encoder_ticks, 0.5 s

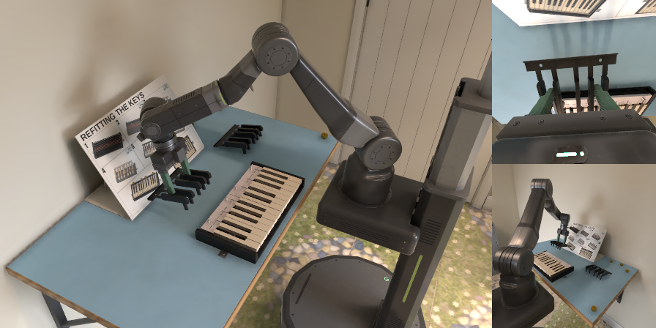R joints -34 52 62 8 78 31, 550 295 121, -24 0 -97, 1 -100 0, 77. Torso joints 456. Base. Camera -75 1109 1004, 35 -70 -63, -89 -45 1
1656,2640,2753,2137,2932,2403,77,456,0,0,2048

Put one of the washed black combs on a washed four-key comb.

1548,2477,3072,2091,2679,2519,67,456,0,0,2048
